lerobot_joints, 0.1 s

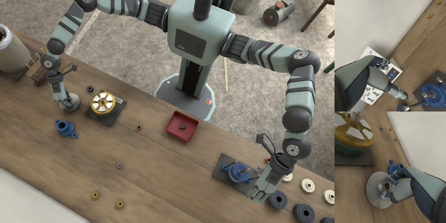R joints 129 50 22 73 15 -36 -81, 586 -396 50, 1 1 -100, 82 58 1, 27, tips 12 19 104, 20 58 106, 5 58 105, -8 34 50. L joints 153 43 24 68 50 -33 -64, 566 448 245, -1 1 -100, -100 0 1, 81, tips 13 10 103, 18 -89 104, 3 -89 105, -11 -90 102. Torso joints 657. Base. Camera 765 198 994, -35 -16 -92, -47 88 3
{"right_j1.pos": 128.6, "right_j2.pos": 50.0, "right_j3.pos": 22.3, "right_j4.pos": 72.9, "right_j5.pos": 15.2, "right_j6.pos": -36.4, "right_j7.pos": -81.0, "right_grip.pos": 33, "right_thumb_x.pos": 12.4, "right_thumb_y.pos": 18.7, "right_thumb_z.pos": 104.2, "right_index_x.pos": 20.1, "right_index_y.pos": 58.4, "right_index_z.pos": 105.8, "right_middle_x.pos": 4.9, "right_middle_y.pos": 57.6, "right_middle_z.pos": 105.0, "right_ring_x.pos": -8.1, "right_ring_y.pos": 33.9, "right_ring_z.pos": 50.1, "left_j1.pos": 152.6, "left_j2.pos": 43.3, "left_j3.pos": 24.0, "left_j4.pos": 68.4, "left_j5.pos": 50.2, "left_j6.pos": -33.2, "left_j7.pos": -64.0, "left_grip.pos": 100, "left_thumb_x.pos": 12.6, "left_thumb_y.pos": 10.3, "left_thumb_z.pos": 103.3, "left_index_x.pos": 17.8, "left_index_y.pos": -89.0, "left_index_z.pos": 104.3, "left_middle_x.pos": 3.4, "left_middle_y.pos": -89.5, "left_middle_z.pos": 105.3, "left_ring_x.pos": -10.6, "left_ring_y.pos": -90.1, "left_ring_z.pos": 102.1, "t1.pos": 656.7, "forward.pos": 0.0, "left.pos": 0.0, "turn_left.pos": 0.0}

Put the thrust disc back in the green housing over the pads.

{"right_j1.pos": 128.9, "right_j2.pos": 50.0, "right_j3.pos": 22.2, "right_j4.pos": 73.0, "right_j5.pos": 15.3, "right_j6.pos": -36.4, "right_j7.pos": -81.0, "right_grip.pos": 15, "right_thumb_x.pos": 14.6, "right_thumb_y.pos": 39.2, "right_thumb_z.pos": 98.3, "right_index_x.pos": 18.3, "right_index_y.pos": 45.3, "right_index_z.pos": 102.3, "right_middle_x.pos": 4.8, "right_middle_y.pos": 49.5, "right_middle_z.pos": 102.2, "right_ring_x.pos": -8.1, "right_ring_y.pos": 34.4, "right_ring_z.pos": 48.5, "left_j1.pos": 152.6, "left_j2.pos": 43.3, "left_j3.pos": 23.9, "left_j4.pos": 68.5, "left_j5.pos": 50.2, "left_j6.pos": -33.2, "left_j7.pos": -64.0, "left_grip.pos": 100, "left_thumb_x.pos": 12.6, "left_thumb_y.pos": 10.3, "left_thumb_z.pos": 103.3, "left_index_x.pos": 17.8, "left_index_y.pos": -89.0, "left_index_z.pos": 104.3, "left_middle_x.pos": 3.4, "left_middle_y.pos": -89.5, "left_middle_z.pos": 105.3, "left_ring_x.pos": -10.6, "left_ring_y.pos": -90.1, "left_ring_z.pos": 102.1, "t1.pos": 656.8, "forward.pos": 0.0, "left.pos": 0.0, "turn_left.pos": 0.0}
